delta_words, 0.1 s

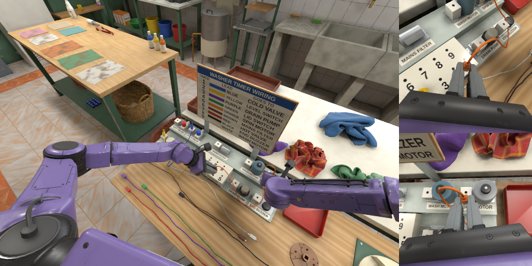R 306 661 328, 32 73 61, 89 -1 -46, 12. L 60 691 377, 68 73 3, 4 0 -100, 12. Base. Camera 803, 0 76 65, 100 0 0

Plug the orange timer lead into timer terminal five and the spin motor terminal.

R right 11 down 14 away 21 tipleft 1 close 12 L right 25 down 14 away 1 close 12 B500500500
